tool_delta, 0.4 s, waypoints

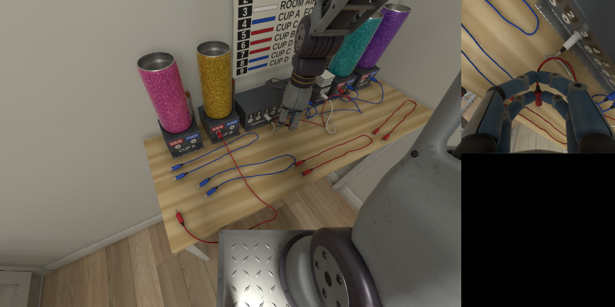R 182 406 407, 0 100 1, 31 -1 95, 0, tips 19 -7 144, 18 5 143, -18 11 145, -18 -11 145. Base. Head 0 55. Camera 493, 0 82 58, 100 0 0

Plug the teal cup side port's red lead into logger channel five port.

R492513502500500403500t500515492i500479488m500473486r500527486 B500500500
